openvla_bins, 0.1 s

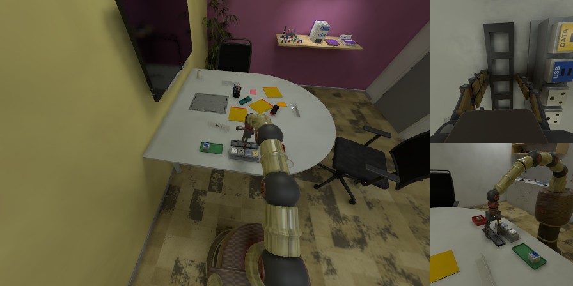R 252 4 1211, 0 62 79, -17 78 -61, 73. Camera 984, 0 -61 -79

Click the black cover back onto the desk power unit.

128 128 129 128 128 128 98
